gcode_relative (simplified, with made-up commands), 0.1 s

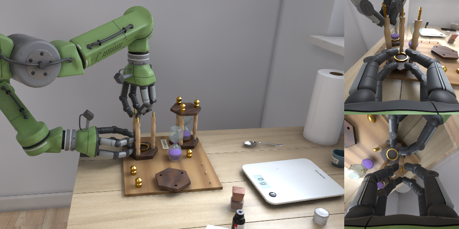R 469 129 127, 0 0 -100, -74 67 0, 8, tips 18 -12 146, 18 13 146, -18 7 146, -18 -5 146. L 438 85 49, 98 10 -16, 11 -99 1, 13, tips 18 15 146, 18 -15 146, -18 -15 147, -18 14 147. Base. Camera 414 -733 506, 16 90 -41, 99 -16 4

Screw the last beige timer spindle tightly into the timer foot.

T1 G91 G1 X-1.0 Y1.1 Z0.2 A0.0 B0.0 C4.0 S10.1
T1 M100 (index) 0.0 1.0 -0.3
T1 M100 (middle) 0.0 0.9 -0.2
T1 M100 (ring) 0.0 -1.3 -0.3
T2 G91 G1 X0.0 Y0.0 Z0.0 A0.0 B0.0 C0.0 S14.0
